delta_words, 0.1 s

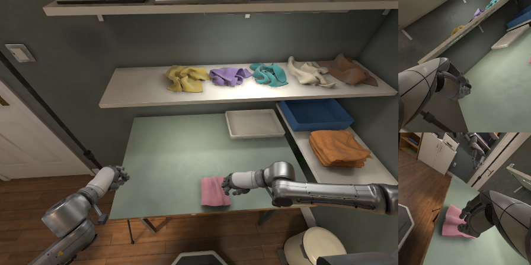R 137 720 279, -19 98 4, -97 -19 17, 13, tips 16 36 134, 24 65 135, 7 65 135, -11 66 131. L -297 641 303, 12 91 41, -25 42 -87, 0, tips 18 -46 133, 25 -55 136, 6 -53 134, -12 -55 131. Base. Camera 1624, 0 76 65, 100 0 0

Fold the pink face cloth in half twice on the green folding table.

R right 18 up 2 away 4 tipaway 1 cw 4 tipleft 8 open 1t500500500 L right 0 open 1t501492496i498507498m500502499 B500500500
